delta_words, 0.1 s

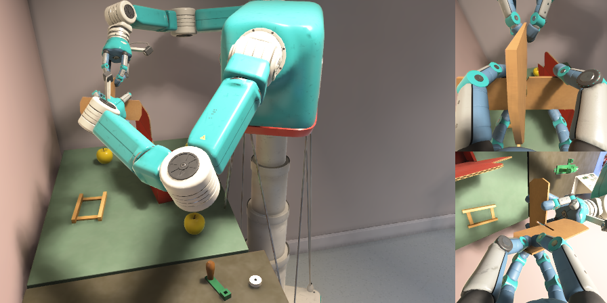R -317 340 1083, -1 74 -67, -58 -56 -60, 1, tips 0 -7 122, 7 0 123, 0 8 123, -7 0 123. L -309 397 1017, -13 29 95, 75 -60 28, 78, tips 0 46 123, 44 0 123, 0 -45 123, -45 0 123. Base. Camera 733, 0 46 89, 100 0 0

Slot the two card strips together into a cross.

R right 0 close 1t500519487i471500475m499469473r529499477 L right 1 up 7 away 1 tipaway 0 close 15t500497500i496504500m500503500r506504500 B500500500
